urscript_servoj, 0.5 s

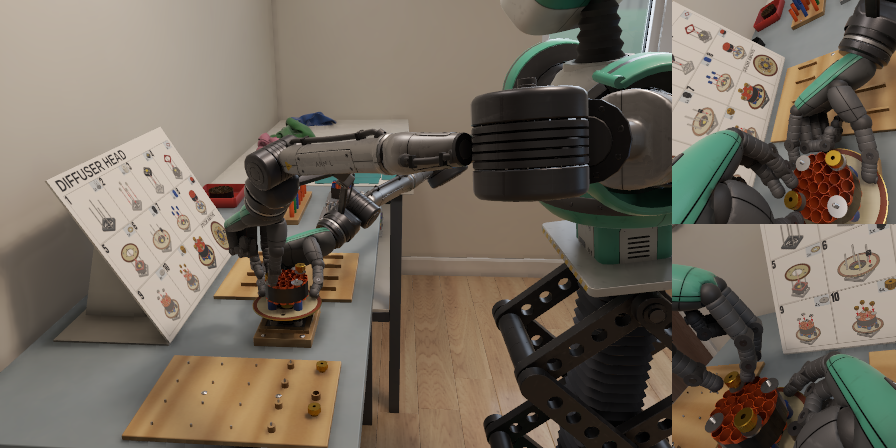R joints 54 34 -71 102 24 -27 103, 526 92 878, 2 86 -50, 100 -2 2, 47, tips 17 5 124, 15 89 125, 6 44 74, -10 40 66, -21 39 59. L joints 112 51 -112 97 111 -44 -22, 547 137 930, -1 1 -100, -53 85 1, 19, tips 14 -30 124, 24 -64 125, 6 -64 125, -10 -41 61, -22 -40 55. Torso joints 232. Base. Camera 375 927 1296, 8 -94 -34, -100 -8 -2
servoj([0.9472, 0.5926, -1.2305, 1.7870, 0.4236, -0.4750, 1.7926]) # right
rq_move(131) # right
set_thumb([0.017, 0.005, 0.124]) # right
set_index([0.015, 0.089, 0.125]) # right
set_middle([0.006, 0.044, 0.074]) # right
set_ring([-0.010, 0.040, 0.066]) # right
set_little([-0.021, 0.039, 0.059]) # right
servoj([1.9549, 0.8908, -1.9518, 1.6876, 1.9311, -0.7603, -0.3771]) # left
rq_move(204) # left
set_thumb([0.014, -0.030, 0.124]) # left
set_index([0.024, -0.064, 0.125]) # left
set_middle([0.006, -0.064, 0.125]) # left
set_ring([-0.010, -0.041, 0.061]) # left
set_little([-0.022, -0.040, 0.055]) # left
set_torso([0.232])
set_base([0.000, 0.000, 0.0000])

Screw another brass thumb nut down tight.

servoj([0.9501, 0.5919, -1.2373, 1.7810, 0.4299, -0.4771, 1.7912]) # right
set_thumb([0.016, 0.005, 0.124]) # right
set_index([0.013, 0.089, 0.124]) # right
servoj([1.9965, 0.8730, -1.9707, 1.9282, 1.1314, -0.9419, 1.0364]) # left
rq_move(200) # left
set_thumb([0.015, -0.030, 0.124]) # left
set_index([0.024, -0.065, 0.125]) # left
set_middle([0.007, -0.064, 0.125]) # left
set_ring([-0.010, -0.040, 0.065]) # left
set_little([-0.021, -0.039, 0.059]) # left
set_base([0.000, 0.000, 0.0001])
